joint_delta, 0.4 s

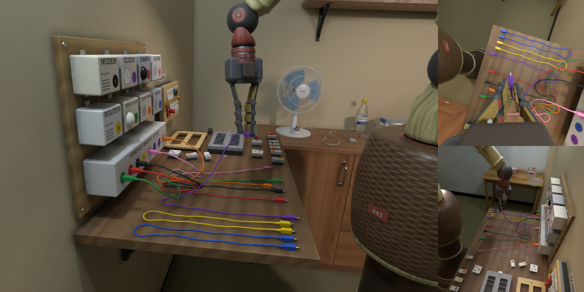R joints 31 11 29 96 13 50 -122, 494 -226 214, 0 20 -98, 99 -15 -3, 11. Torso joints 316. Base. Camera 859 451 405, -38 -87 -31, -92 38 4

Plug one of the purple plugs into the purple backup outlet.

R538515493485532440814489
